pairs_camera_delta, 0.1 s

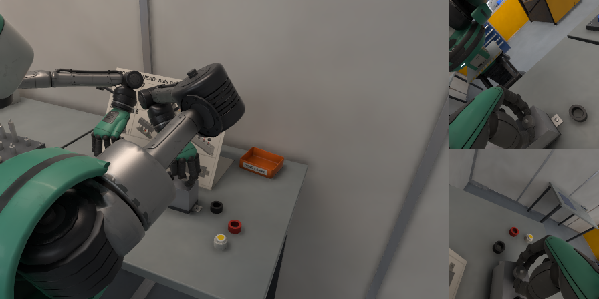R -101 74 872, -4 87 49, 68 39 -62, 20, tips 14 27 124, 25 62 126, 7 62 126, -10 40 66, -22 39 59. L -326 19 943, -4 87 49, 47 -42 78, 20, tips 15 -27 125, 24 -64 126, 6 -62 126, -10 -40 66, -21 -39 60. Base. Camera 598, 5 -87 -50

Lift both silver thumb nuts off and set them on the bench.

R: position x=-1 y=-1 z=+0 rotation rx=+0.1 ry=-1.3 rz=-0.7 grip=-16 thumb thumb_x=+1 thumb_y=+6 thumb_z=-1 index index_x=-1 index_y=-5 index_z=-1 middle middle_x=+0 middle_y=-2 middle_z=-1 ring ring_x=+0 ring_y=+0 ring_z=+0 little little_x=+0 little_y=+0 little_z=+0 | L: position x=-1 y=+0 z=+1 rotation rx=+0.2 ry=-1.5 rz=-0.3 grip=-4 thumb thumb_x=+0 thumb_y=-2 thumb_z=+0 index index_x=+0 index_y=+4 index_z=-1 middle middle_x=+0 middle_y=+1 middle_z=+0 little little_x=-1 little_y=+0 little_z=+0 | base forward=+0 left=+0 turn_left=+0.0
